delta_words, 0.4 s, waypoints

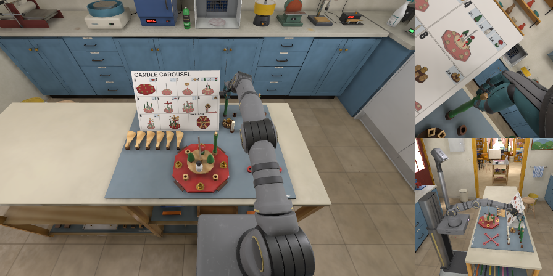R 102 572 729, -3 99 13, -17 -14 98, 11, tips 13 28 104, 20 50 106, 6 52 105. Base. Head 0 52. Camera 722, 0 78 62, 100 0 0

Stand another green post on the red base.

R up 40 near 10 close 11t501511496i499494498m499494498 B501500500 E500500
